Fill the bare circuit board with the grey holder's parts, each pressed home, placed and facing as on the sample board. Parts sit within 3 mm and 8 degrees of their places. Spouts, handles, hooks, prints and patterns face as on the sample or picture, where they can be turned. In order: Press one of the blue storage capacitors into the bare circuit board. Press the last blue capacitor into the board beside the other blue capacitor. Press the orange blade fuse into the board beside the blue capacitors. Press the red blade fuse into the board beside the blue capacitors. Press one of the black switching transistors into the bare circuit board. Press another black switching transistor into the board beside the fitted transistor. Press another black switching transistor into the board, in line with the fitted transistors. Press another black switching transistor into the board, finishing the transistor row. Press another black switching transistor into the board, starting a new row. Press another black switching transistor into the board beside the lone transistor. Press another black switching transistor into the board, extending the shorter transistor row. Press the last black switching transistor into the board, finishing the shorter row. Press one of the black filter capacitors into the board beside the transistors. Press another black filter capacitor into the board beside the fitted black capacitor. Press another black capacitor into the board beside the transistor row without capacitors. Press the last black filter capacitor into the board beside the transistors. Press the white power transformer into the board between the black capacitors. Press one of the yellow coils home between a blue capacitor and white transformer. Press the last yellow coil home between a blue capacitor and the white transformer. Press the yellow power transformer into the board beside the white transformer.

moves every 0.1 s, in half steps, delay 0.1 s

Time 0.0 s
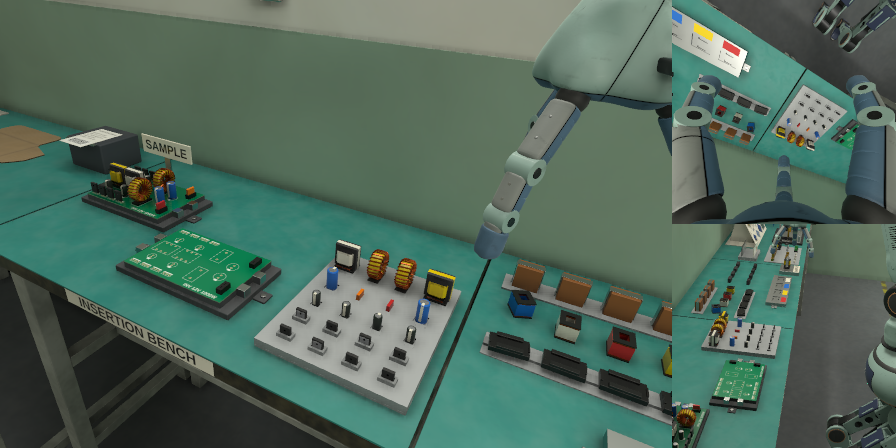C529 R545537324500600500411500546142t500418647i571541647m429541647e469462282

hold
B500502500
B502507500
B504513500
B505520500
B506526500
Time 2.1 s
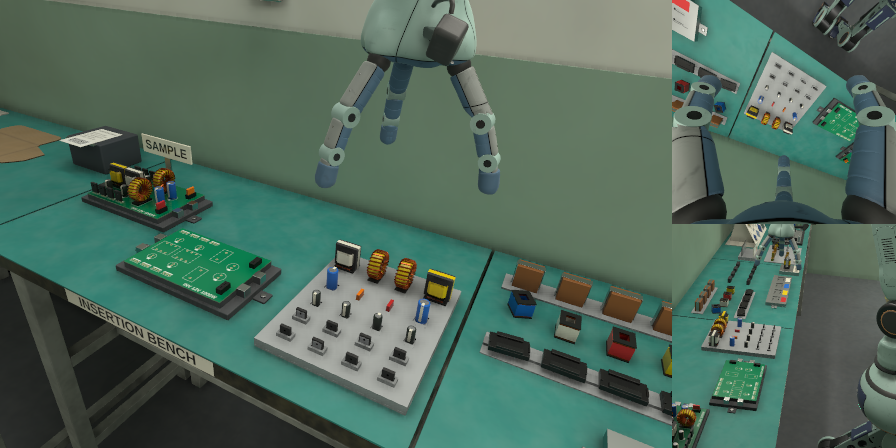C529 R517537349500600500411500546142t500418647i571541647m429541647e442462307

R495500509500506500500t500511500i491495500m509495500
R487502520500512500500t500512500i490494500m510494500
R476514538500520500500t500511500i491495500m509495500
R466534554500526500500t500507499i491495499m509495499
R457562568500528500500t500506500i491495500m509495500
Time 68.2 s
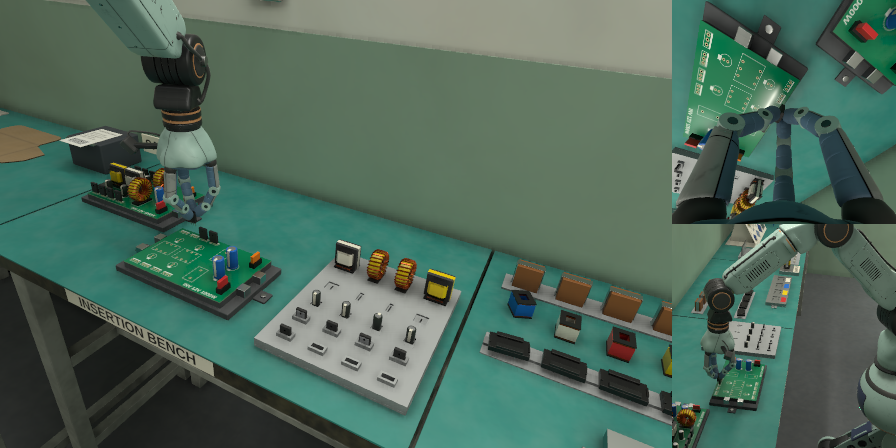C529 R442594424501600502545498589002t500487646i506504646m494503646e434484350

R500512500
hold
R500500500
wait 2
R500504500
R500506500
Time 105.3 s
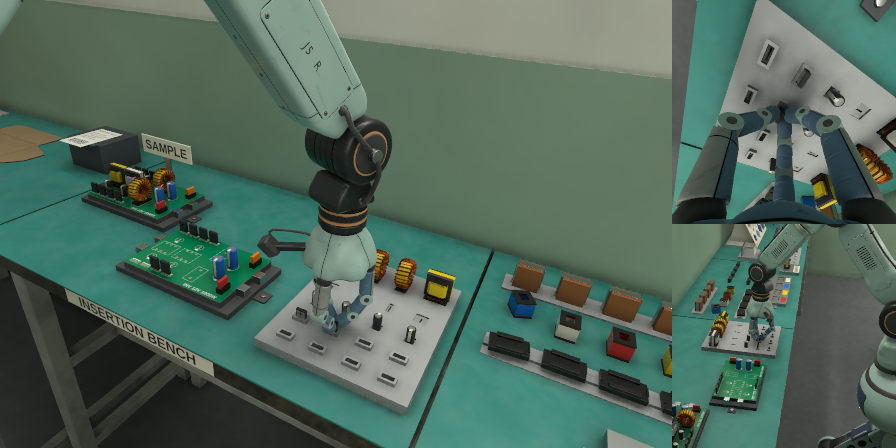C529 R505603369500600500546500589003t500487646i507504646m494504646e460478329

hold
R500486500
R498470501
R486444505
R471426512500502500500
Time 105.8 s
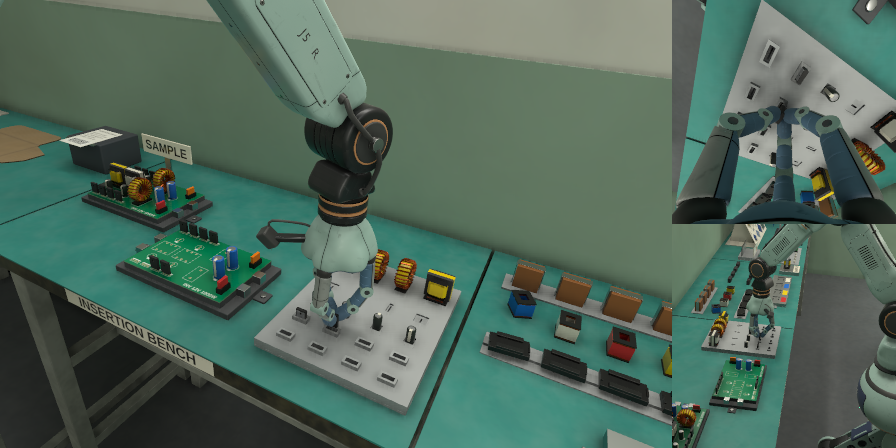C529 R505599369500600500546500589002t500487646i506504646m494504646e459476328

R447432523500506500500
R423454531500506500500
R400478541
R385494548500498500500
R379500550501494502500
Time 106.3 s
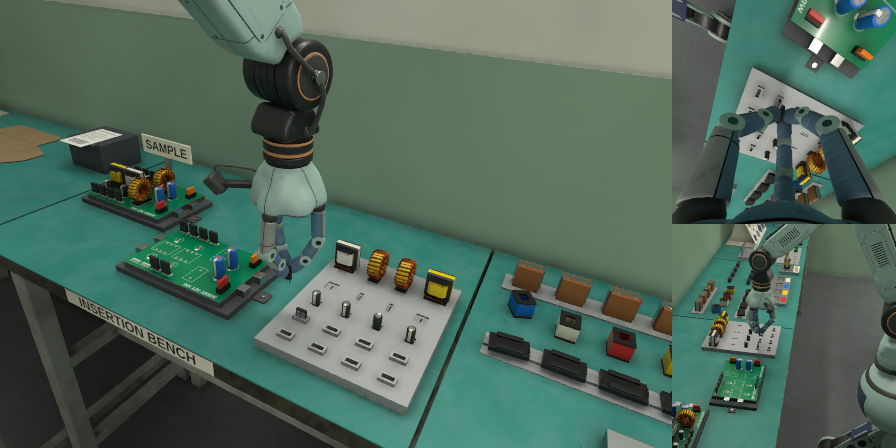C529 R485586377501600500549499587002t500487646i506504646m494504646e446468323

R379500550501494502500
R378500551501494502500
R379502550501494502500
R378502551501494502500
R382500550
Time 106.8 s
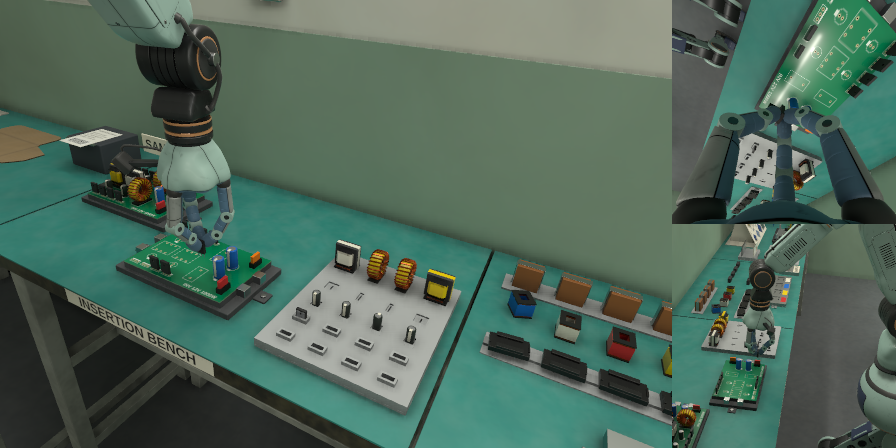C529 R452586390501600501544499590002t500487646i506504646m494504646e436467325

R399500542501500502500
R420504534501504502500
R447518523501506502500
R470534513
R488542507501502502500
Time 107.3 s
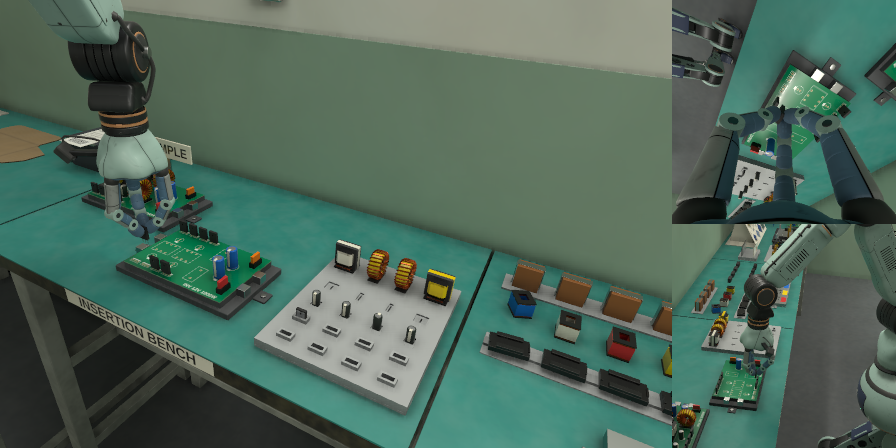C529 R430588399501600501546498589002t500487646i506504646m494504646e430469331

R497544502
R500534500
R499522498
R500512500
hold
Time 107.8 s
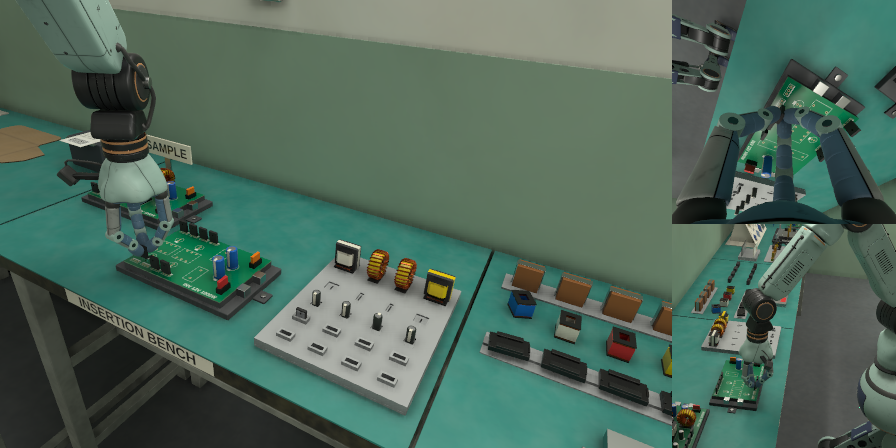C529 R429597400501600502546498589002t500487646i506504646m494504646e430473337

hold
hold
R499504498
R499506498
R500506500
R500506500
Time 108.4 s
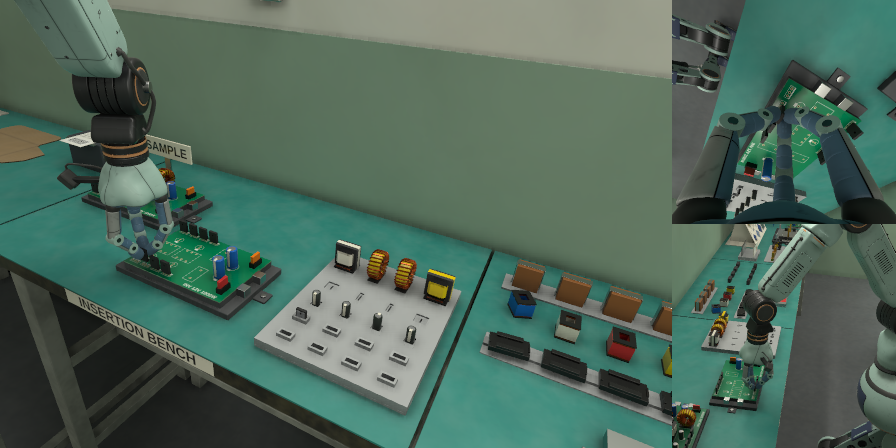C529 R429598400501600502546498589002t500487646i506504646m494504646e430473338

R500506500
R500504500
R500502500
hold
hold
R500504500t500513493i485491489m515491489
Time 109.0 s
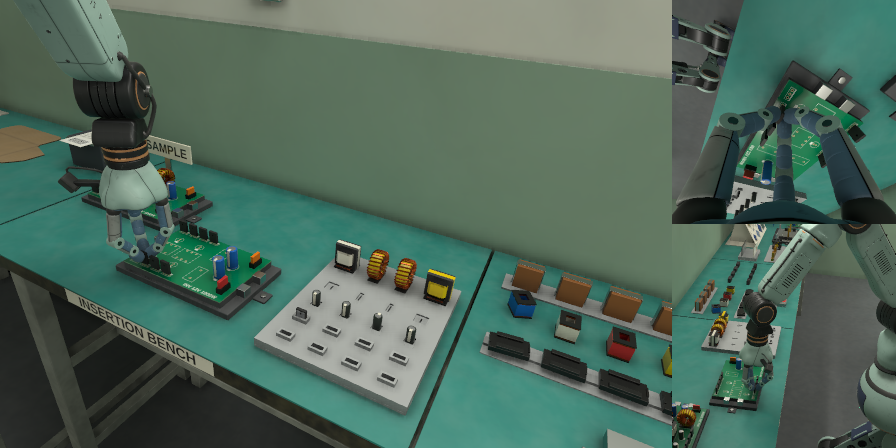C529 R429600400501600502546498589002t500487646i506504646m494504646e430474339

R502508499t500517490i479487484m521487484
R502510499t500518490i479487484m521487483
R500512500
R500516500
R500516500
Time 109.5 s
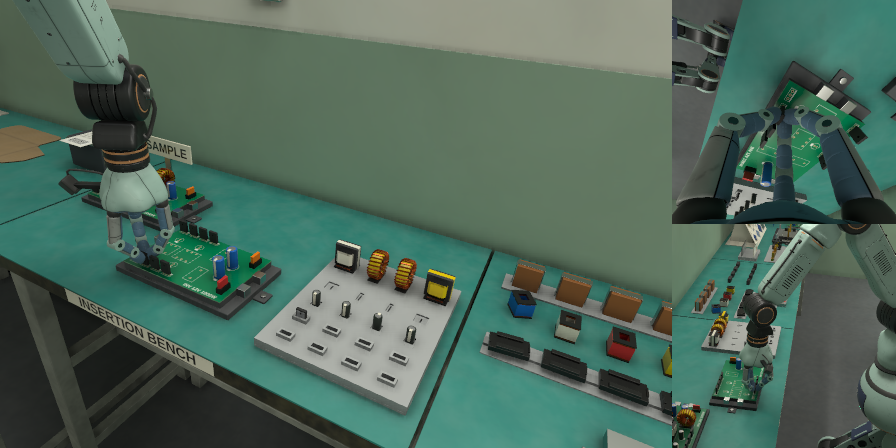C529 R429600400501600502546498589000t500488645i506503645m495503645e430474339

R500510500
R500504500
R500502500
R500498500
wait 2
R500500500t500513493i484490489m516490489
Rt500504498i494497497m506497497
R500502500t500499500i501500500m499500500
Rt500497500i503501500m497501500
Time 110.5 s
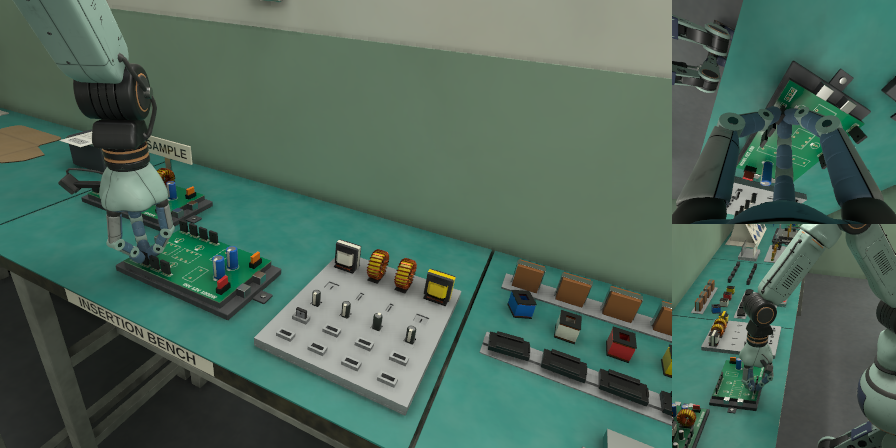C529 R429600400501600502546498589002t500487646i506504646m494504646e430474339

Rt500495500i504502500m496502500
Rt500493500i508504500m492504500
R500500500i509504501m490505501
Rt500499501i506503501m493503501
R500496500
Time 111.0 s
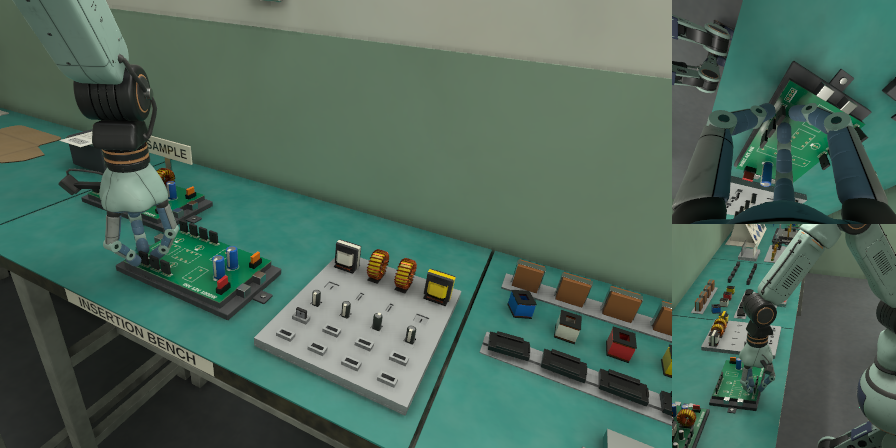C529 R429600400501600502546498589020t500480646i515508646m486509646e430474339

R500488500
R506472498
R516454495500498500500
R535452486500496500500
R556464477498496501500
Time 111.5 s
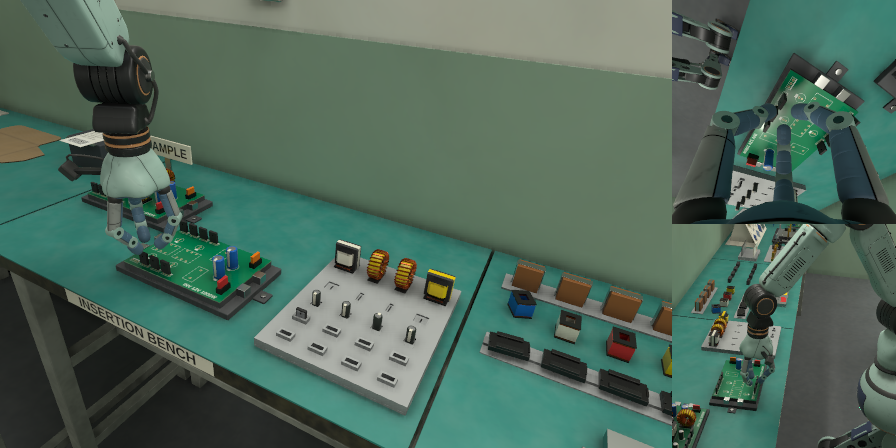C529 R432593399501600502545498589021t500481647i516509646m484509647e430471335

R575478470
R593490467
R601498460499504498500
R604502458499506498500
R605500460499506498500
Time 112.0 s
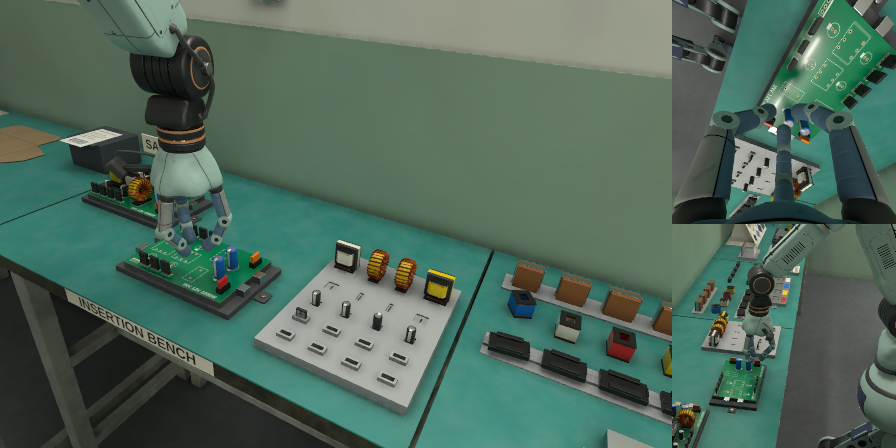C529 R455589390500600501546499589021t500481647i516509646m484509647e436468328

R604500461
R602506459497504500500
R601518460497504500500
R593532464
R578546470499498498500
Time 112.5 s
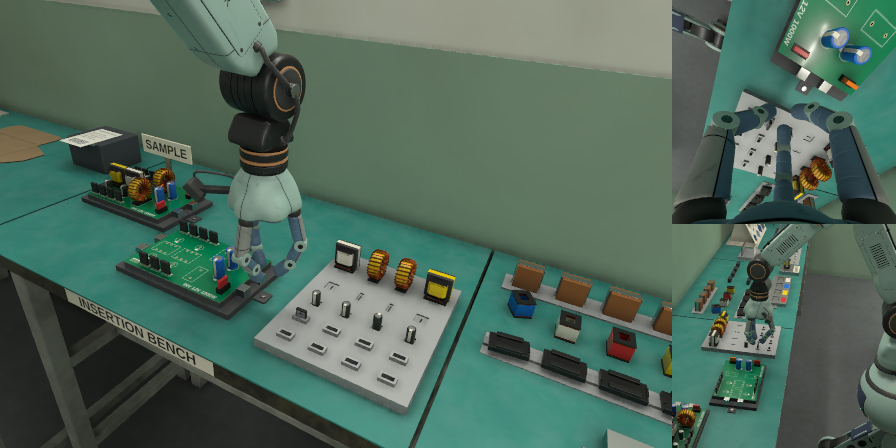C529 R483592379499600500549500587021t500481647i516509646m484509647e445469326

R557550476499494498500
R536542488
R518530494
R506518498
R500510500500498500500
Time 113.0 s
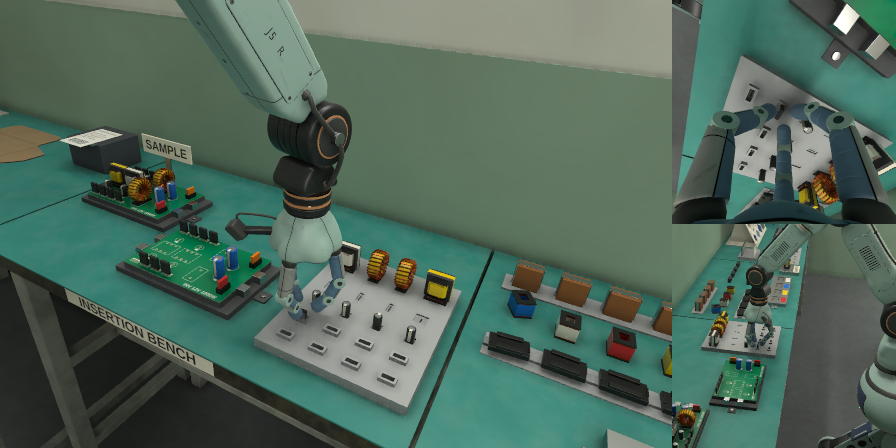C529 R494602374500600500547500588021t500481647i516509646m484509647e455476331

hold
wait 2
R500502500t500506500i496498500m504498500
hold
R500502500t500506500i496498500m505498500
Ri496498500m505498500
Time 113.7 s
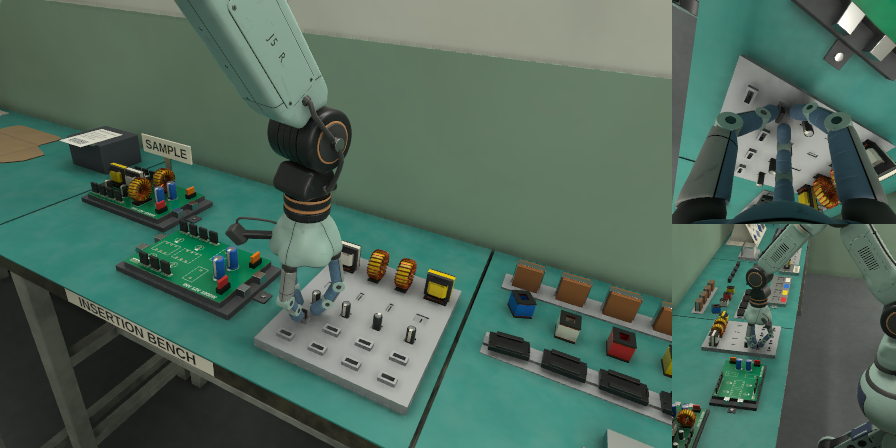C529 R494603375500600500546500589015t500485647i514508646m486508647e455476331

Rt500500499i496498500m504497500
Rt500500499i496498500m504497500
Ri496497500m505497500
Ri496497500m505497500
Ri495497500m501499500
